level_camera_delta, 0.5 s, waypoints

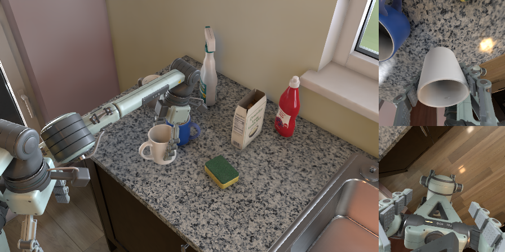R -255 638 380, 0 100 0, -7 0 -100, 116. L -80 806 750, -28 95 -14, 45 0 -89, 74. Camera 1781, 0 70 72, 100 0 0

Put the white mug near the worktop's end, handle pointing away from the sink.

R500500500 L439495575500561501490
